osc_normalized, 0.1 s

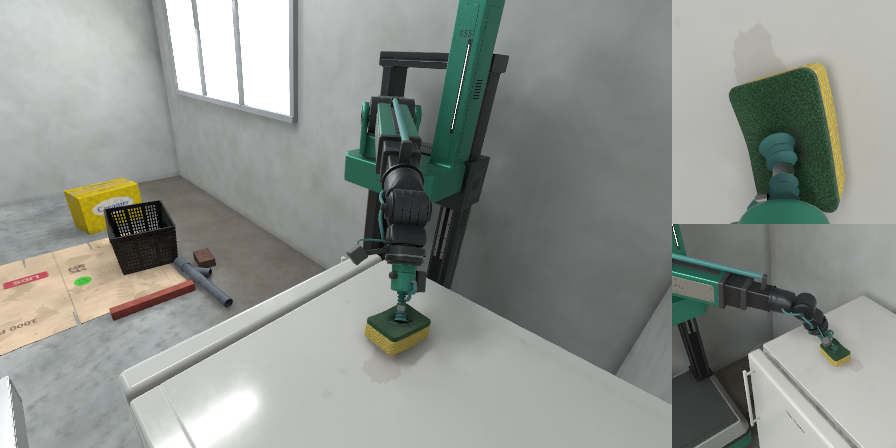R 562 449 25, 43 37 -82, -8 -89 -44, 40. Camera 941 658 407, -64 -63 -44, -72 70 5

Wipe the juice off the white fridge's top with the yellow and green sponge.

[-0.126, -0.054, 0.002, -0.012, 0.008, 0.000, -1.00]
